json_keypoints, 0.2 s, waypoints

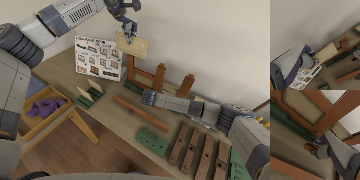R 548 -78 66, 1 0 -100, 87 -49 1, 19, tips 15 33 126, 22 67 128, 3 67 129, -10 41 66, -21 39 60. L 673 69 418, -5 3 -100, -86 50 6, 5, tips 16 -38 125, 22 -58 127, 3 -57 126, -10 -40 66, -22 -39 59. Base. Head 4 50. Camera 127 6 698, 64 5 -77, 7 -100 0
{"right": {"points": [547.7, -78.3, 186.3, 531.6, -68.8, 66.2, 565.3, -87.9, 66.4], "thumb": [14.9, 33.0, 126.2], "index": [21.9, 66.5, 128.0], "middle": [3.5, 66.8, 129.0], "ring": [-9.7, 40.5, 65.9], "little": [-21.3, 39.0, 59.9]}, "left": {"points": [679.0, 64.4, 538.2, 662.5, 74.7, 419.1, 683.7, 62.4, 417.7], "thumb": [16.0, -38.2, 125.2], "index": [21.9, -58.5, 126.6], "middle": [3.4, -57.2, 126.4], "ring": [-9.6, -40.2, 66.2], "little": [-21.5, -39.2, 59.2]}, "base": [0.0, 0.0, 0.000], "head": [0.071, 0.874]}

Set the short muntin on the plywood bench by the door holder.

{"right": {"points": [547.5, -78.4, 162.0, 538.4, -72.3, 41.9, 559.0, -83.9, 42.1], "thumb": [14.7, 52.8, 120.2], "index": [21.1, 55.8, 125.5], "middle": [4.2, 54.5, 124.9], "little": [-21.1, 39.0, 60.0]}, "left": {"points": [697.5, 14.5, 541.4, 682.5, 24.0, 422.3, 699.8, 14.1, 421.0], "thumb": [15.7, -62.5, 115.4], "index": [21.0, -48.3, 123.4], "middle": [4.6, -44.3, 120.0], "ring": [-9.6, -39.7, 65.5], "little": [-21.4, -39.3, 59.2]}, "base": [-0.1, -0.1, 0.000]}
